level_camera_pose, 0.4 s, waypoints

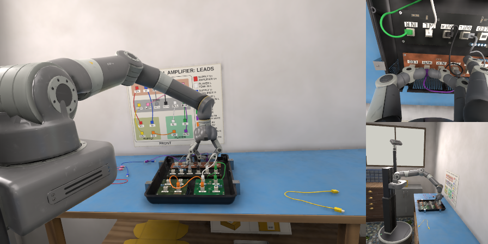R 90 384 952, 0 100 0, -99 0 13, 4, tips 0 -15 159, 30 95 176, 0 12 160, -30 95 176. Base. Camera 437, -2 19 98, 100 8 0
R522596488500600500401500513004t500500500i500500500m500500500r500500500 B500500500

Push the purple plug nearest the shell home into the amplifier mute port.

R522599488500600500401500513000t500518488m500473481r500499500
